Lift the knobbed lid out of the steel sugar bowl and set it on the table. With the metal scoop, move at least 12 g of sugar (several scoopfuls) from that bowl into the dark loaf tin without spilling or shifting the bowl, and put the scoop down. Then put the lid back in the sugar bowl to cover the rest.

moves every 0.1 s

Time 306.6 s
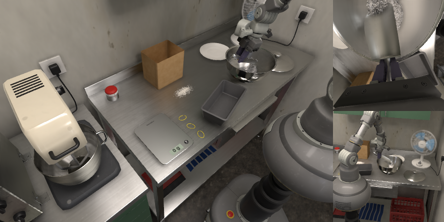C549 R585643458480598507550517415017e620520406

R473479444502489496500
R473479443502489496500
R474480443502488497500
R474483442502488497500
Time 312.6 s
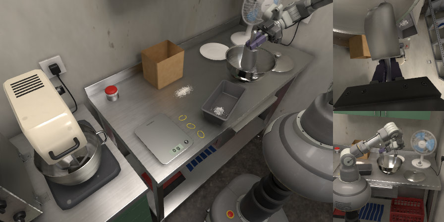C549 R591626458421550465542502409017e665545417

R505550515504510494500
R503533509503507496500
hold
hold
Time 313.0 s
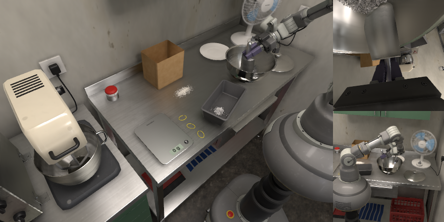C549 R593640462420555475533504406017e666550420

hold
hold
hold
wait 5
R505511503
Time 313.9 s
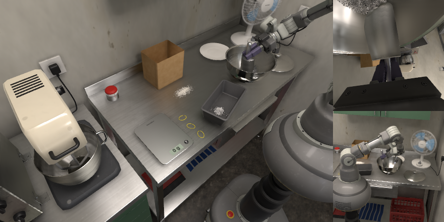C549 R593640462421555475533504406017e666550420

R512520507
R522519512500500501500
R530508516499500503500
R535500518497501507500
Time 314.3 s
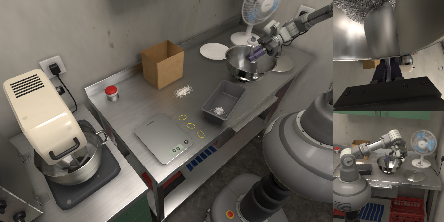C549 R601645466419553474533504406017e669557422

R536498520494501511500
R535498520491500515500
R533498519491500516500
R527497515495500510500
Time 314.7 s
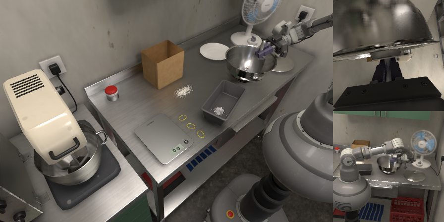C549 R614645474411535470532499405017e674572424

R519495510500500501500
R504495502505500491500
R491496495509500484500
R483499490510500481500
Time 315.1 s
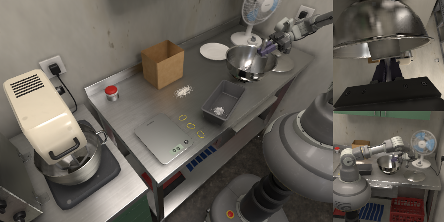C549 R615644474416547473532502405017e674568424

R482500489511500480500
R482503489511500480500
R483505490511500480500
R483506490511500480500e469459494
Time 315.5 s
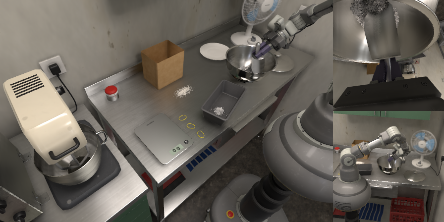C549 R608645470431570481533507406017e667551420

R484508491511500480500
R486509492511500480500
R487511492511500480500
R487511492511500480500
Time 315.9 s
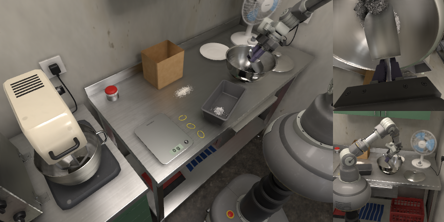C549 R603649467451587493536512407017e654538418

R487510492511500480500
R484501490511500480500
R481491486510499481500
R473482476508498484500
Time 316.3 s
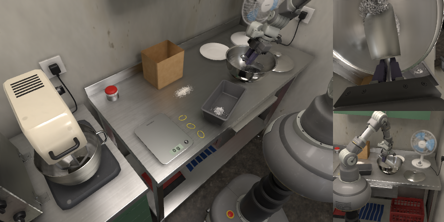C549 R597649463473596505540516410017e636528414

R466477465506497489500
R462474457504497493500
R461474455503497495500
R461474454502497495500
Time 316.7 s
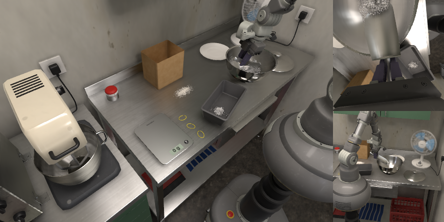C549 R583640448482598510544517412017e620516400

R460475455502496495500
R460478454502496495500
R460482453502496497500
R460490453500496500500
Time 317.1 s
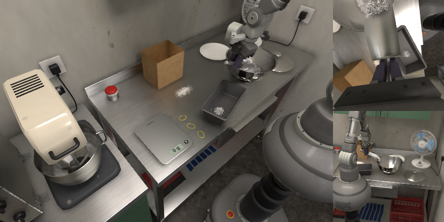C549 R568633431487598513549518415017e609508384

R460496453497496504500
R461501453495496506500
R461503453494497507500
R462503453494497507500
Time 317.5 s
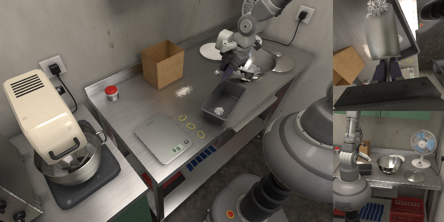C549 R554633413480598507552516416017e606507379

R463503455494496507500
R470501462492496510500
R479499472490497513500
R492496486487499516500e535509539
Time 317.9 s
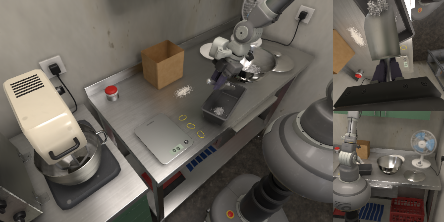C549 R544633399467594496553515417017e606508382

R501494497486500518500e550515549
R508493505485500519500e563523555
R512493510485500519500e571532555
R515493513485500519500e574539550
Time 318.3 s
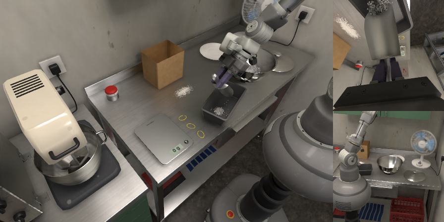C549 R547632400448583479551510415017e626515400

R517493515485500519500e573543542
R518493516485500519500e569547534
R519495516486501519500e564549526
R520498516486501518500
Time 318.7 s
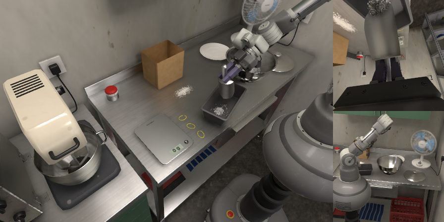C549 R553630406430563465549506413017e651531414

R521500516486500518500
R521502517486500518500
R521503518486500518500
R522505518485500517500
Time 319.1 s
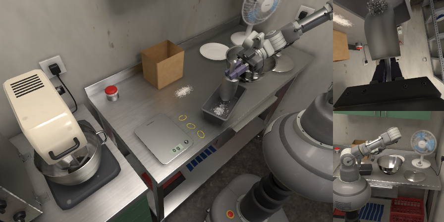C549 R561630413419538456548500412017e669551419

R522507517486500517500
R521510517486500517500
R520511516487500516500
R513508510491500511500
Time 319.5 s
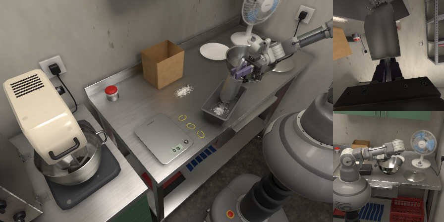C549 R569634419414512451549495413017e679571421

hold
hold
hold
R500499500
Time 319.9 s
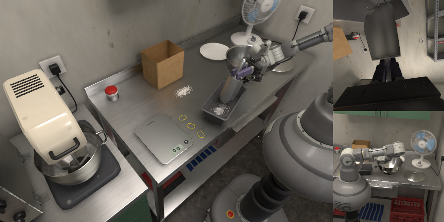C549 R570635420413509451549494413017e680576421

hold
hold
hold
R500499500
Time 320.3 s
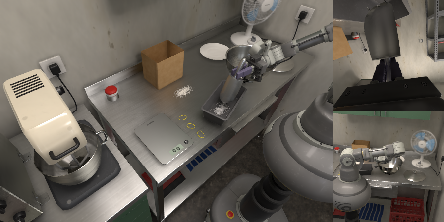C549 R570634420413509451549494413017e680575421

hold
hold
R500482505504501495500
R500465511508502490500
R500452515511503485500
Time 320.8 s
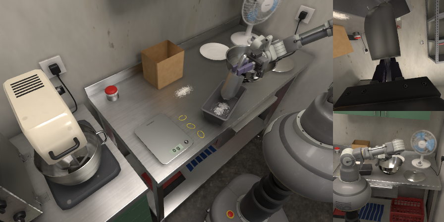C549 R570629422413516453547496412017e679566419

R501450517512503484500e480418473
R506455525511503485500e478428471
R512464532509503488500e480446475
R520477541506504493500
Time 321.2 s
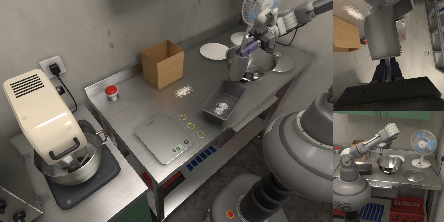C549 R572612430417540460543500410017e672539409

R527488548503504497500
R532498553501504499500
R532506553501504499500
R527520548501504498500
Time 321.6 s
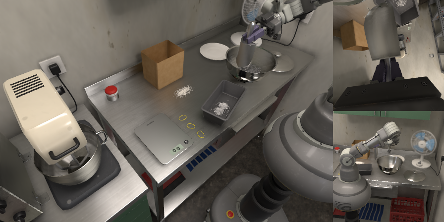C549 R582610449417543465539501408017e672540410

R521535540502504496500
R514549530503504495500
R509557523504504493500
R506561517505503493500
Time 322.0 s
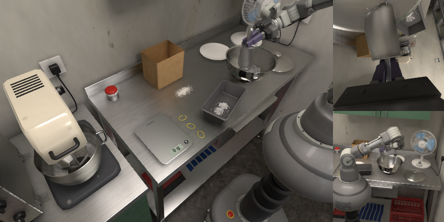C549 R588625462418549471535502406017e671550417

R506559516504503494500
R510548514503502496500
R516534512
R525518513
